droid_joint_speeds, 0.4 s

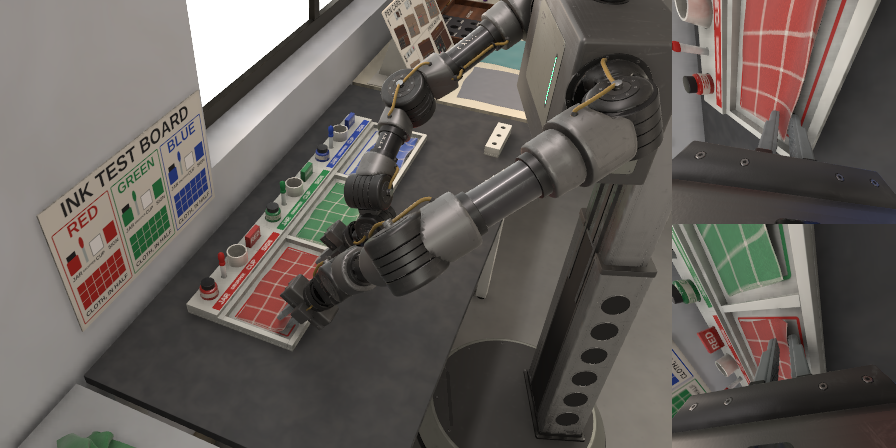R joints 58 -16 -111 50 -59 -52 86, 541 29 27, 55 -20 -81, -76 28 -59, 15. L joints 67 29 -124 79 -8 -28 19, 607 207 27, 55 -20 -81, -76 28 -59, 15. Torso joints 876. Base. Camera 437 1112 1075, 5 -76 -65, -100 -7 0

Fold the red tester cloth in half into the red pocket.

[0.00, -0.01, 0.04, 0.01, -0.06, -0.03, 0.04, 0.83, 0.01, 0.02, 0.00, 0.04, -0.01, -0.02, 0.00, 0.83, 0.000, 0.000, 0.000, 0.000]
